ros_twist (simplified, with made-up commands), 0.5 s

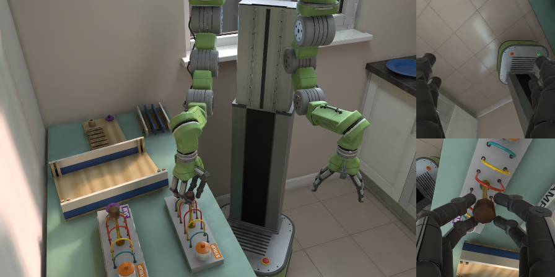R 604 -60 163, 0 0 -100, 91 -41 0, 22, tips 18 -20 147, 18 19 146, -18 19 146, -18 -19 146. L 371 378 127, 0 0 -100, 0 -100 0, 126, tips 18 74 147, 18 -74 147, -18 -74 147, -18 74 147. Base. Camera 1428 335 974, -78 -31 -55, -36 93 -1

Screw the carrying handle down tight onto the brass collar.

right_twist: {linear: {x: -0.002, y: 0.001, z: -0.008}, angular: {x: 0.02, y: 0.00, z: 0.61}}
right_gripper: {position: 0.025}
right_thumb: {thumb_x: 0.001, thumb_y: 0.003, thumb_z: -0.001}
right_index: {index_x: 0.000, index_y: -0.004, index_z: -0.001}
right_middle: {middle_x: 0.000, middle_y: -0.002, middle_z: -0.002}
right_ring: {ring_x: 0.000, ring_y: 0.003, ring_z: -0.001}
left_twist: {linear: {x: 0.000, y: 0.001, z: 0.000}, angular: {x: 0.00, y: 0.00, z: 0.00}}
left_gripper: {position: 0.126}
left_thumb: {thumb_x: 0.000, thumb_y: 0.000, thumb_z: 0.000}
left_index: {index_x: 0.000, index_y: 0.000, index_z: 0.000}
left_middle: {middle_x: 0.000, middle_y: 0.000, middle_z: 0.000}
left_ring: {ring_x: 0.000, ring_y: 0.000, ring_z: 0.000}
cmd_vel: {linear: {x: 0.000, y: 0.000}, angular: {z: 0.000}}
